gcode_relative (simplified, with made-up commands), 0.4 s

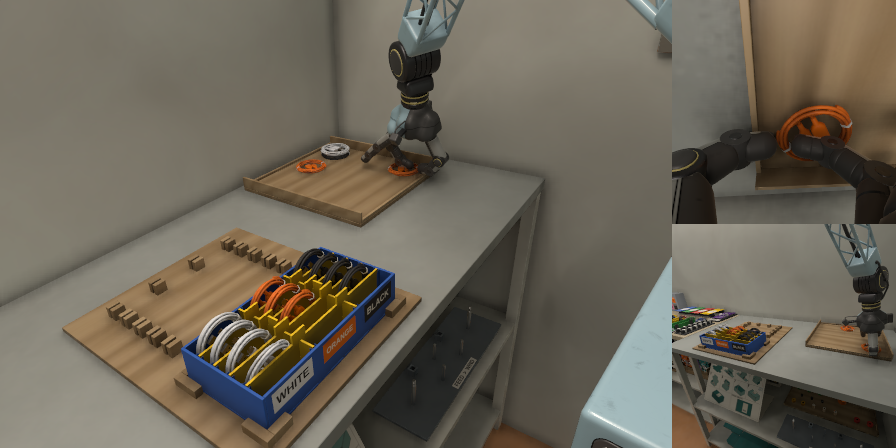R 747 -422 880, 10 -20 -97, 99 9 8, 13, tips 0 -19 158, 30 125 157, 0 17 159, -30 124 157. Base. Camera 136 476 1339, 62 -62 -49, -73 -68 -5

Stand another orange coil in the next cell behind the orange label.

G91 G1 X-0.1 Y0.0 Z-2.9 A0.0 B0.0 C0.0 S4.5
M100 (thumb) 0.0 4.5 0.3
M100 (middle) 0.0 -4.8 0.0
